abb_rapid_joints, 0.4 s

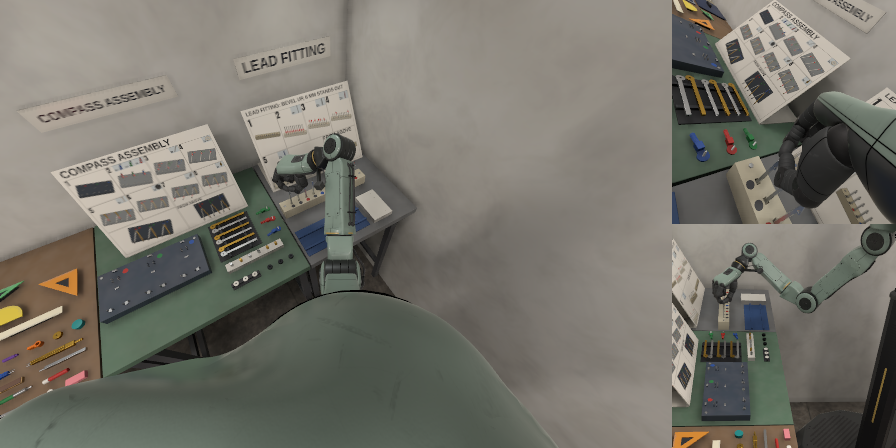R joints -15 31 91 48 -99 -52, 599 314 906, -2 23 -97, 7 97 23, 0, tips 21 50 127, 26 61 130, 8 54 76, -14 52 67. Torso joints 563. Base. Head 14 56. Camera 99 18 1530, 54 14 -83, 25 -97 0
MoveAbsJ [-14.7,31.3,91.1,48.3,-99.0,-52.3], vmax, fine, tool0;
g_MoveTo 0.0;
Set_thumb [20.8,49.7,127.4];
Set_index [25.7,61.0,129.9];
Set_middle [8.2,53.8,75.7];
Set_ring [-13.9,51.9,67.3];
Set_torso [562.5];
Set_base [0.0,0.0,0.0];
Set_head [14.3,56.2];

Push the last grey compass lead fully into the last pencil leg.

MoveAbsJ [-14.7,31.1,90.9,48.3,-98.7,-52.7], vmax, fine, tool0;
Set_thumb [25.8,67.7,116.4];
Set_index [29.7,44.0,117.9];
Set_middle [8.2,53.8,76.7];
Set_ring [-13.9,50.9,68.3];
Set_base [-0.1,0.0,0.0];
